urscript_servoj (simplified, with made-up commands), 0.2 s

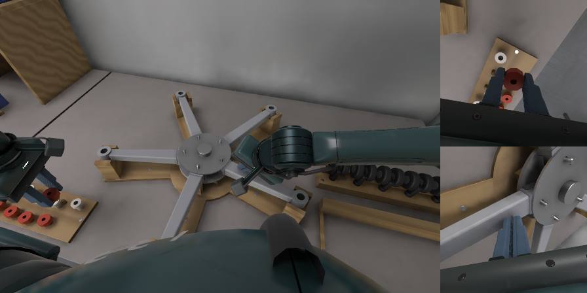R joints 86 22 -105 115 -129 59 -58, 412 41 102, 37 37 -85, 17 88 45, 2. L joints 84 116 -95 138 84 -81 126, 213 423 132, 0 0 -100, -97 -25 0, 27. Torso joints 404. Base. Head 15 49. Camera 102 19 529, 63 17 -75, 26 -97 0
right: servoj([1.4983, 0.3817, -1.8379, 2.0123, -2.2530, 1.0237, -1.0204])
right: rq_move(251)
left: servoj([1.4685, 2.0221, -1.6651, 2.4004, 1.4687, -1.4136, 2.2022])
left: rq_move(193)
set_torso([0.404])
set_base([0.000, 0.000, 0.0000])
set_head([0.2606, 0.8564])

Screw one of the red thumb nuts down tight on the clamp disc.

right: servoj([1.4836, 0.3726, -1.8509, 1.9888, -2.2479, 1.0162, -1.0262])
right: rq_move(240)
left: servoj([1.4573, 1.7828, -1.6108, 2.3692, 1.4856, -1.4488, 2.3943])
left: rq_move(216)
set_torso([0.400])
set_base([0.000, 0.000, 0.0001])
